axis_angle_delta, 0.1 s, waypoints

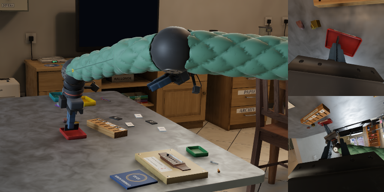R 802 147 183, 63 63 -45, -71 71 1, 26. L 1054 278 38, 23 -17 -96, -77 57 -29, 3. Camera 50 1581 514, 47 -86 -22, -87 -48 3

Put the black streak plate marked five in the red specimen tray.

right position: 0.0 0.0 -0.1
left position: 0.0 0.0 -0.8; rotation: -0.61 0.59 -0.53 0.6; gripper: 0.0
